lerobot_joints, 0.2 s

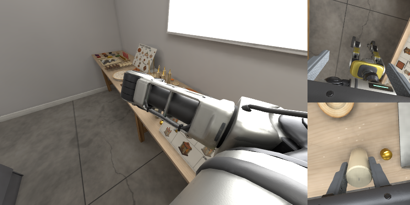R joints 87 -17 117 73 84 63 35, 503 -355 879, 1 0 -100, -100 2 -1, 38. L joints 156 32 -105 85 145 -115 59, 306 152 1407, 0 0 -100, 0 -100 0, 110. Torso joints 487. Base. Head -35 40. Camera 110 -49 1370, 63 -44 -64, -57 -82 0
{"right_j1.pos": 87.1, "right_j2.pos": -16.5, "right_j3.pos": 116.8, "right_j4.pos": 72.7, "right_j5.pos": 84.5, "right_j6.pos": 62.8, "right_j7.pos": 35.3, "right_grip.pos": 35, "left_j1.pos": 155.6, "left_j2.pos": 31.8, "left_j3.pos": -104.9, "left_j4.pos": 85.0, "left_j5.pos": 144.8, "left_j6.pos": -115.2, "left_j7.pos": 58.6, "left_grip.pos": 100, "t1.pos": 487.3, "forward.pos": 0.0, "left.pos": 0.0, "turn_left.pos": 0.0, "pan.pos": -34.9, "tilt.pos": 39.9}

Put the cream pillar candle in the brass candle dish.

{"right_j1.pos": 87.7, "right_j2.pos": -16.8, "right_j3.pos": 116.6, "right_j4.pos": 73.4, "right_j5.pos": 84.3, "right_j6.pos": 63.2, "right_j7.pos": 35.1, "right_grip.pos": 26, "left_j1.pos": 155.6, "left_j2.pos": 31.9, "left_j3.pos": -104.9, "left_j4.pos": 85.0, "left_j5.pos": 144.8, "left_j6.pos": -115.2, "left_j7.pos": 58.6, "left_grip.pos": 100, "t1.pos": 487.3, "forward.pos": -0.2, "left.pos": 0.0, "turn_left.pos": 0.0, "pan.pos": -34.8, "tilt.pos": 39.9}
